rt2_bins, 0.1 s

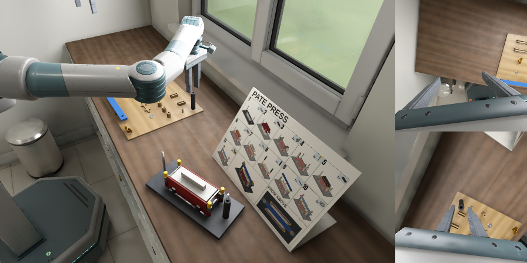R 679 -450 121, 0 0 -100, -100 -2 0, 38. L 676 257 292, 0 0 -100, 0 -100 0, 128. Base. Camera -72 -1119 795, 56 48 -68, 65 -76 0

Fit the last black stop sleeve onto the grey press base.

0 128 128 125 128 128 128 178 128 128 128 128 128 128 0 128 128 128
